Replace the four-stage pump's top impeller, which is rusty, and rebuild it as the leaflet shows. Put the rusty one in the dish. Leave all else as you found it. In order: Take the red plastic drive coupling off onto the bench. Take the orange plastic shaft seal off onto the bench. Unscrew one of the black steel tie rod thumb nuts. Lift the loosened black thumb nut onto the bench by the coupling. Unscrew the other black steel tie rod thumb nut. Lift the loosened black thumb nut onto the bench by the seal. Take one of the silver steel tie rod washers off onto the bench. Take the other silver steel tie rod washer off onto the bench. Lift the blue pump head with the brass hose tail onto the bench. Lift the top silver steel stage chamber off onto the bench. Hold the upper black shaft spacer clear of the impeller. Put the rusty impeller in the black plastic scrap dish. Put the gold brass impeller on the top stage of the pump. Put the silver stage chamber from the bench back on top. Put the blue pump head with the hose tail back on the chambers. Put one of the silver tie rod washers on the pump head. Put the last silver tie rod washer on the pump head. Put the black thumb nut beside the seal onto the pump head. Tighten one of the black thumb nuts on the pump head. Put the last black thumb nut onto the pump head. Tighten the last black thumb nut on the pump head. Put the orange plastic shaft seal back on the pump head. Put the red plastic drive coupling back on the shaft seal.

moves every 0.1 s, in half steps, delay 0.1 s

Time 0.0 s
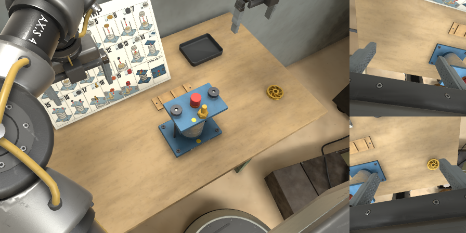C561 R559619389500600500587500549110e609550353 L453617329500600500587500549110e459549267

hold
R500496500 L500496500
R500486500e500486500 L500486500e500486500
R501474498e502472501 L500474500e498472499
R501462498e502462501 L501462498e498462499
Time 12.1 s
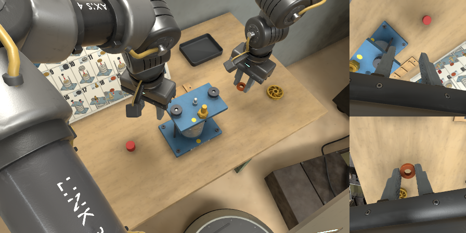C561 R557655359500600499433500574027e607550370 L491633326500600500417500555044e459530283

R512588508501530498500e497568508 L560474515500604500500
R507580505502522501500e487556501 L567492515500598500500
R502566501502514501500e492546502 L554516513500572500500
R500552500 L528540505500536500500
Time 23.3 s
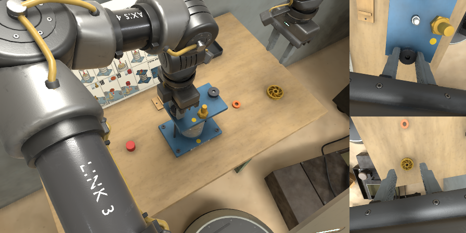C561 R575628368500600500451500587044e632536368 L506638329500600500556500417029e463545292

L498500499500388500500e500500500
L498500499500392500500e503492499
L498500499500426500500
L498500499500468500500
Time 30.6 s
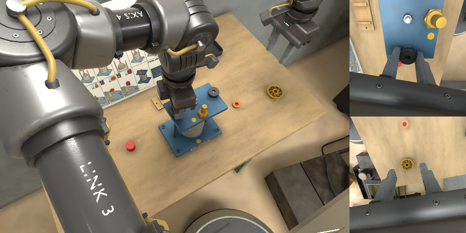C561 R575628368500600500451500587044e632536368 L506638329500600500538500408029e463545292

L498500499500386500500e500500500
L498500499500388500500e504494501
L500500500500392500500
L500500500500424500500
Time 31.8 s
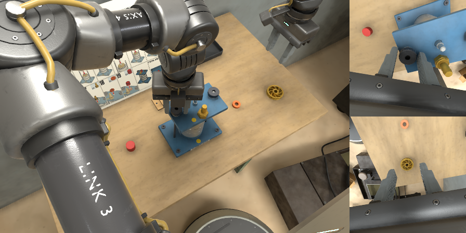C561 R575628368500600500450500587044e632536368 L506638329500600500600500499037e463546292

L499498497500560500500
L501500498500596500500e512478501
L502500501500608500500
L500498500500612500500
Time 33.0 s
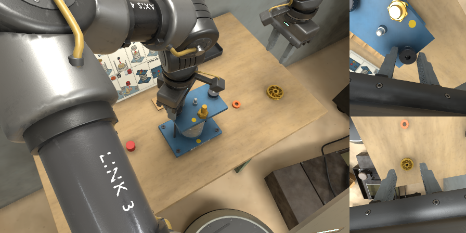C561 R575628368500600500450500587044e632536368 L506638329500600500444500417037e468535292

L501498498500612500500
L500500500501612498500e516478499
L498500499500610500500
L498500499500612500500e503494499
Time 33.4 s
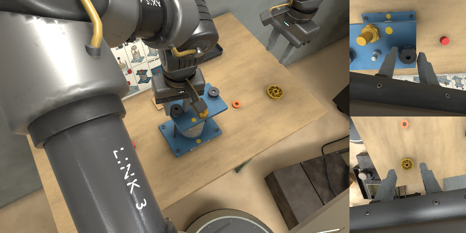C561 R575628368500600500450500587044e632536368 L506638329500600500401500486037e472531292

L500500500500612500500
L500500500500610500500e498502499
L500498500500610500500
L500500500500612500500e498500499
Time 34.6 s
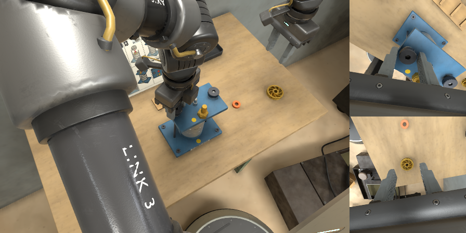C561 R575628368500600500450500587044e632536368 L506638329500600500563500578037e474528292

hold
L498500499500500500500
hold
hold
L500498500500500500481
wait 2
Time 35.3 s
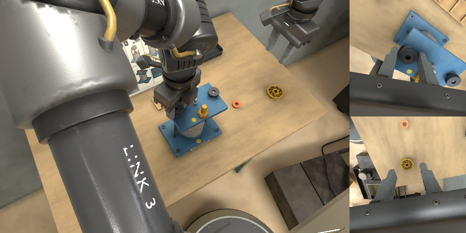C561 R575628368500600500450500587044e632536368 L506638329500600500565500576037e474528292

hold
hold
hold
L500500500500482500500
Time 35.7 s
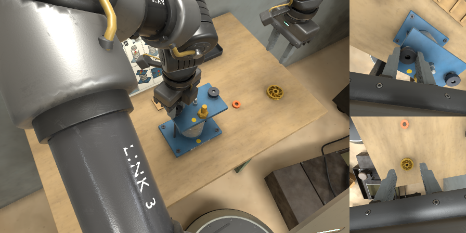C561 R575628368500600500450500587044e632536368 L506638329500600500565500576028e474528292

L500500500500440500500
L500500500500404500500
L500500500500390500500
L500500500500388500500
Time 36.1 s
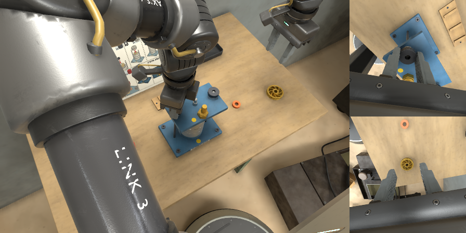C561 R575628368500600500450500587044e632536368 L506638329500600500521500598028e472530292

L500500500500386500500e486518500
L500500500500388500500
L500500500500388500500
L500500500500388500500
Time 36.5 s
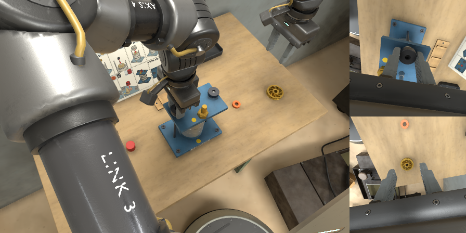C561 R575628368500600500450500587044e632536368 L506638329500600500442500581028e469535292

L500500500500388500500e488514499
L500500500500388500500
L500500500500388500500
L500500500500388500500
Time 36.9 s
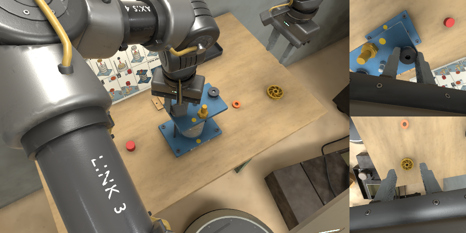C561 R575628368500600500451500587044e632536368 L506638329500600500400500501028e465540292

L500500500500388500500
L500500500502388501500e490518500
L499500502502388501500
L499500502500388500500
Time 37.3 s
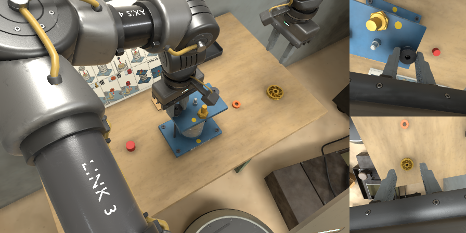C561 R575628368500600500450500587044e632536368 L506638329500600500424500435028e464544292

L500500500500388500500e500500500
L500500500500388500500e503492499
L500500500500388500500
L498500499500388500500e503494499
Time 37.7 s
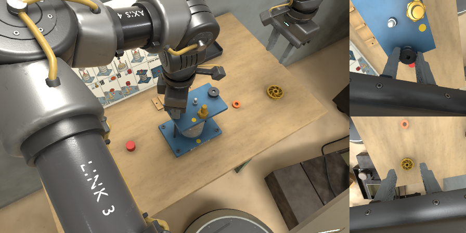C561 R575628368500600500450500587044e632536368 L506638329500600500508500400028e463546292

L498500499500388500500
L498500499500388500500e500502500
L498500499500386500500e504494501
L498500499500386500500
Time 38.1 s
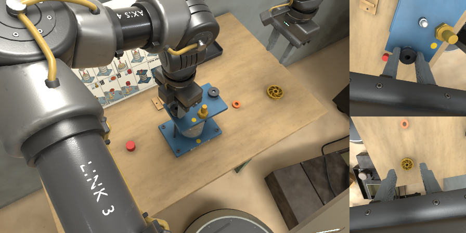C561 R575628368500600500451500587044e632536368 L506638329500600500572500431028e463545292

L498500499500388500500e497508501
L498500499500406500500
L500500500500446500500
hold
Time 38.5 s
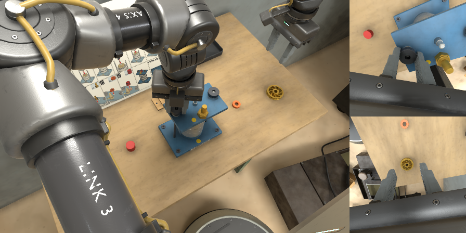C561 R575628368500600500451500587044e632536368 L506638329500600500600500497028e462546292

hold
hold
L498500499500500500514
L498500499500500500509
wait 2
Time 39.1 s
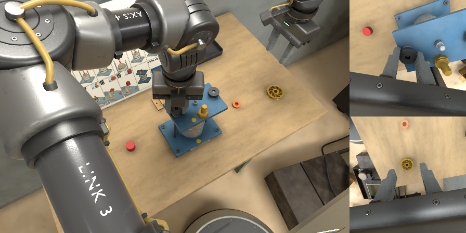C561 R575628368500600500450500587044e632536368 L506638329500600500600500499031e462547292

L500500500500518500500
L502500501500560500500
L503500499500596500500
L501500498500610500500e510476500
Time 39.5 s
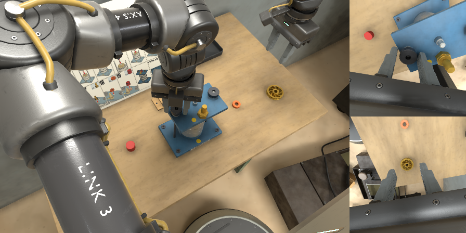C561 R575628368500600500450500587044e632536368 L506638329500600500598500480037e463546292

L500498500500612500500
L500498500500612500500
L500500500500612500500
L498500499500610500500e511478498
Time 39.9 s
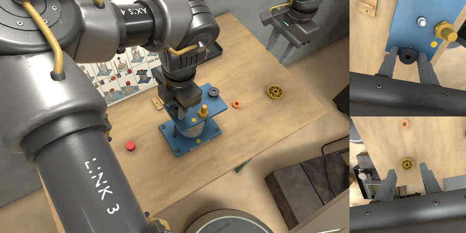C561 R575628368500600500450500587044e632536368 L506638329500600500542500409037e465541292

L500500500500610500500
L500498500500612500500
L501498498500612500500e513478499
L500498500500612500500
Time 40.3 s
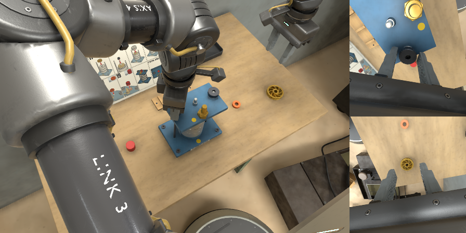C561 R575628368500600500450500587044e632536368 L506638329500600500471500404037e467538292

L500500500500612500500
L500500500500612500500e516478499
L500500500500612500500
L500500500500612500500
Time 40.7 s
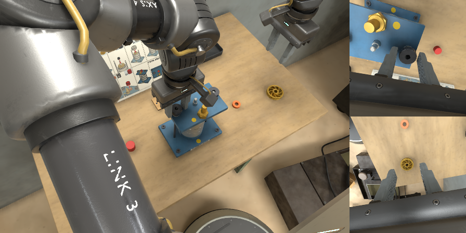C561 R575628368500600500450500587044e632536368 L506638329500600500410500456037e470533292

L500500500500612500500e516478499
L498500499500612500500e506490499
L500498500500612500500
L500500500498610499500e497500498
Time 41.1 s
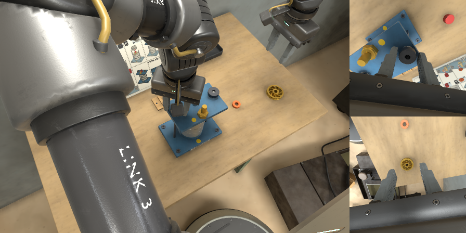C561 R575628368500600500450500587044e632536368 L506638329499600500407499538037e473529292

L500500500498612499500e496504499
L498500499500612500500
L500500500500614500500e497504501
L501500498500612500500
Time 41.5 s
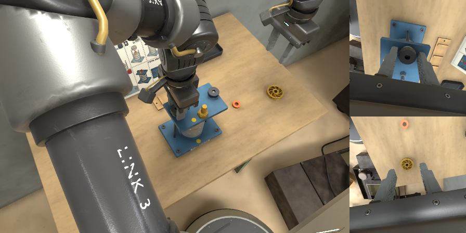C561 R575628368500600500450500587044e632536368 L506638329500600500465500594037e473529292

L500500500500612500500e496502499
L500498500500612500500
L500500500500594500500
L500500500500552500500
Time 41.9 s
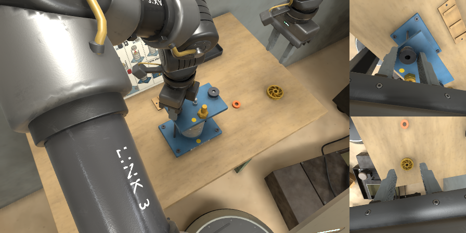C561 R575628368500600500450500587044e632536368 L506638329500600500546500589037e473529292

hold
hold
L500500500500500500481
hold
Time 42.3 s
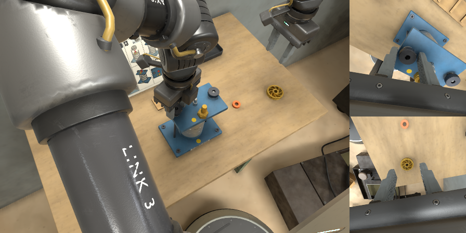C561 R575628368500600500451500587044e632536368 L506638329500600500565500576037e474528292

hold
hold
L500498500500496500500
L500498500500462500500
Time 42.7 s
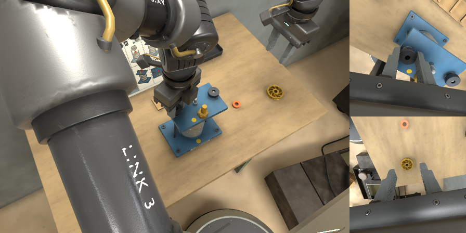C561 R575628368500600500450500587044e632536368 L506638329500600500565500576029e474528292

L500498500500418500500
L500498500500394500500
L500498500500388500500
L500498500500388500500
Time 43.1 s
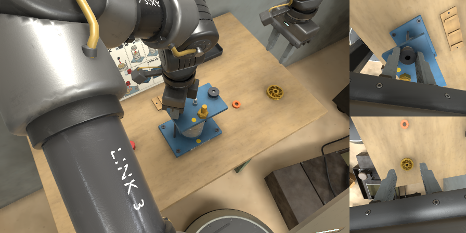C561 R575628368500600500450500587044e632536368 L506638329500600500500500600029e470533292

L500498500500388500500
L500498500500388500500e488516499
L500498500500388500500
L500498500500388500500
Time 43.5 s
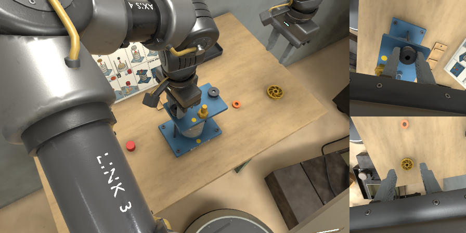C561 R575628368500600500450500587044e632536368 L506638329500600500434500575029e468536292

L500498500500388500500
L500498500500388500500
L500498500502388501500e492516502
L499498502502388501500
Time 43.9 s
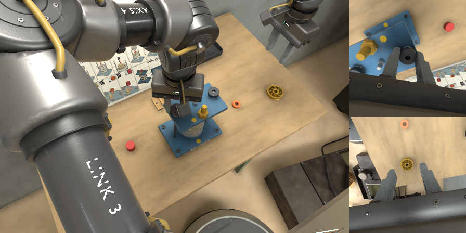C561 R575628368500600500451500587044e632536368 L506638329500600500400500501029e465541292

L499498502500388500500
L499498502500388500500
L499498502500388500500e497510501
L499498502500388500500e503494499
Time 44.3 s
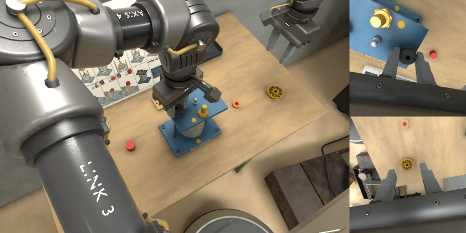C561 R575628368500600500451500587044e632536368 L506638329500600500431500427029e463545292

L499498502500386500500e503494499
L497498501500388500500
L497498501500388500500e503494499
L498498499499390502500
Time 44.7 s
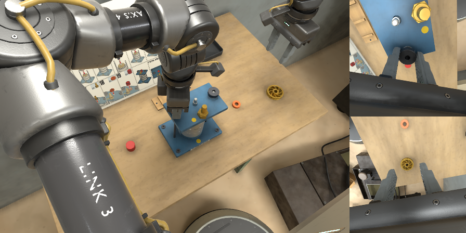C561 R575628368500600500451500587044e632536368 L506637329501600500508500400029e463546292

L498498499499388502500e503500502
L498498499500388500500e503492499
L498498499500388500500
L498500499500388500500e499508502
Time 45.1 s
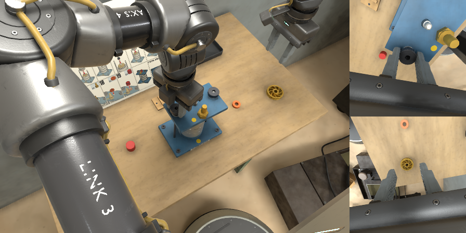C561 R575628368500600500450500587044e632536368 L506637329500600500579500439029e463545292

L500500500500392500500e502500501
L500498500500426500500e507486500
L501496498500470500500
hold
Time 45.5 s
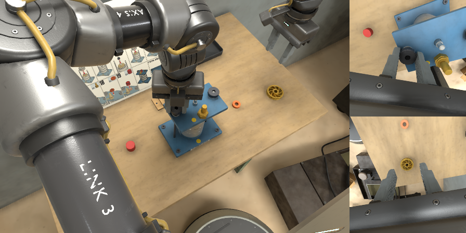C561 R575628368500600500450500587044e632536368 L506637329500600500600500499029e463544292

hold
hold
R487498494 L500486500
R474496485 L500470500
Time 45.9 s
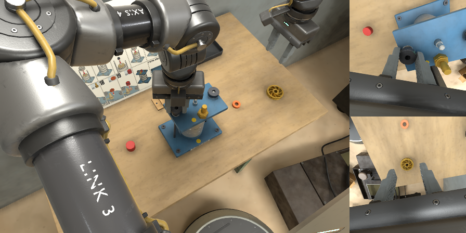C561 R574628368500600500451500587044e631536368 L506636329500600500600500499029e463543292

R456494472 L498456499
R440492464e439486494 L493452500500502500500
R426492456e424484491 L469470506500510500500
R421492453 L440498513500520500500
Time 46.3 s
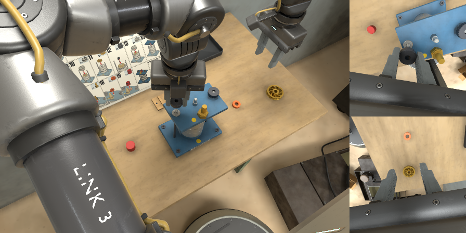C561 R565626362500600500451500587044e623535368 L505628329500600501600500497029e463538290

R416494452 L424528516498532499500
R414496453 L418548517500540500500
R415500451 L421558516502544501500e475526490
R419502452 L425560517502548501500
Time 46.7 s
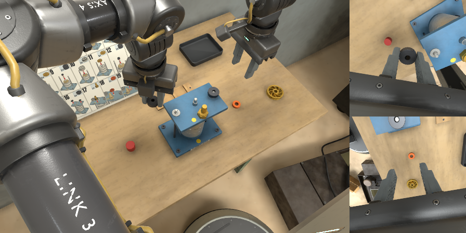C561 R547625352500600500450500587044e605533365 L489635333501600500596499473029e457541287

R427514455 L429564515502552501500
R438526463e431516477 L432566514502552501500
R463544480 L437574515500552500500
R487554494 L441576515500550500500e491558506
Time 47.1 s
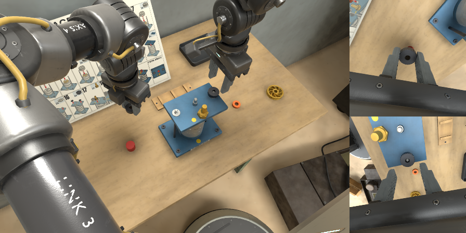C561 R531631343500600500451500587044e586537359 L472651336501600500577499436029e453551287

R502548501 L452580513502546501500e493570507
R503534502 L462582510502540501500e491570503
L475578505502532501500e501566506
R501504498 L484572501502522501500e503562507
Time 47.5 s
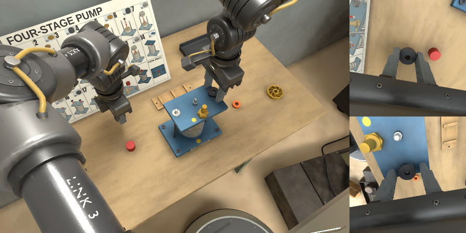C561 R531639343500600500451500587044e584542360 L464667339501600499556499417029e452562288

L493558500502512501500e502554504
L500544500e503540502
L502530501e503530502
L502518501
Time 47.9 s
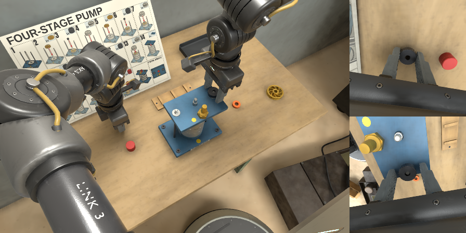C561 R531639343500600500450500587044e584543360 L462678339500600500549500413029e453573288

L500508500
hold
hold
R500500500500500500474 L501502498500500500515
hold
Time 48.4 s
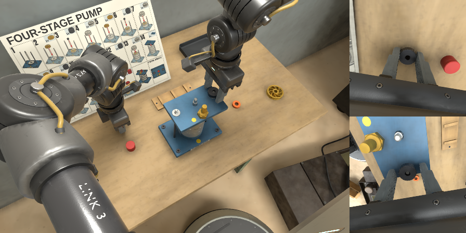C561 R531639343500600500451500587044e584543360 L463680339500600500550500413029e453576288

hold
L500500500
hold
hold
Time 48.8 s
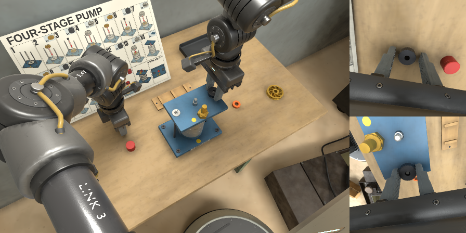C561 R531639343500600500450500587029e584543360 L463680339500600500550500413044e453576288

R500500500500476500500 L500488500
R500500500500432500500 L500466500
R500500500500400500500 L500442490
R500500500500392500500e493476488 L499422470
